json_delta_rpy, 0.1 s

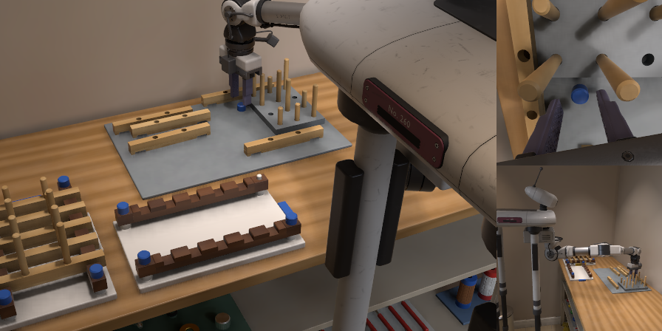R 897 3 46, 0 0 -100, -97 -24 0, 40. Base. Camera -467 563 855, 76 -32 -57, -39 -92 0

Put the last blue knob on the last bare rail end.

{"arm": {"position": {"x": -0.8, "y": -0.7, "z": -8.0}}}
